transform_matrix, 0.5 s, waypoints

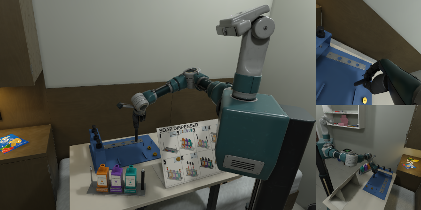R 547 -328 201, -1 -1 -100, 42 -91 0, 6, tips 15 37 124, 23 57 125, 6 60 125, -10 43 56, -22 42 51. Base. Camera 137 634 741, 27 -90 -36, -95 -30 5
matrix: 0.908 0.418 -0.006 0.547 0.418 -0.909 -0.007 -0.328 -0.008 0.004 -1.000 0.201; gripper: 0.006; thumb: 0.015 0.037 0.124; index: 0.023 0.057 0.125; middle: 0.006 0.060 0.125; ring: -0.010 0.043 0.056; little: -0.022 0.042 0.051
base: 0.000 0.000 0.000

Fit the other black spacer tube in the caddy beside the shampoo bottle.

matrix: 0.754 0.657 -0.004 0.605 0.657 -0.754 0.001 -0.130 -0.002 -0.003 -1.000 0.231; gripper: 0.000; thumb: 0.016 0.053 0.118; index: 0.022 0.050 0.122; middle: 0.006 0.051 0.121; ring: -0.011 0.042 0.056; little: -0.021 0.042 0.051
